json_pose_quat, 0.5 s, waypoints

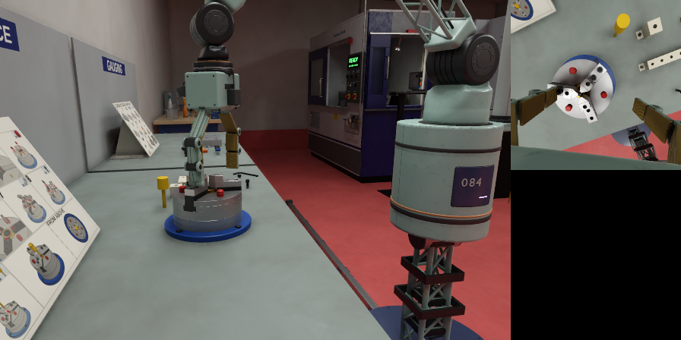R 165 -726 111, 0 0 -100, -87 49 0, 176. Camera 976 -757 307, -96 15 -22, 16 99 -1
{"arm": {"position": [0.165, -0.726, 0.111], "rotation": [0.001, 0.507, -0.862, 0.002], "gripper": 0.176}}

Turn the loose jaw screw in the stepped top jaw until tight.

{"arm": {"position": [0.162, -0.732, 0.111], "rotation": [-0.002, 0.501, -0.866, -0.002]}}
